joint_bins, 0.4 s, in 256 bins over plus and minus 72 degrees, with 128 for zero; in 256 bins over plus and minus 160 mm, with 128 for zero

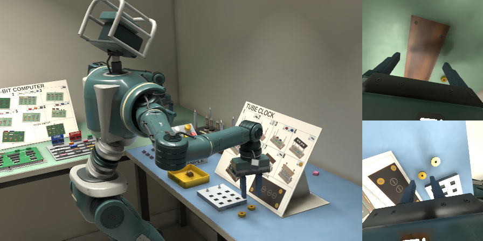R joints 109 109 -114 121 -98 88 -62, 269 -475 859, 0 0 -100, -97 24 0, 37. L joints 109 81 -120 96 92 -79 -75, 405 478 860, -1 1 -100, 100 0 -1, 110. Torso joints 340. Base. Camera -531 -1579 1512, 44 85 -28, 88 -47 -5

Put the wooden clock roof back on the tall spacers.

128 128 128 128 128 128 128 86 119 124 126 127 126 140 131 255 128 128 128 128
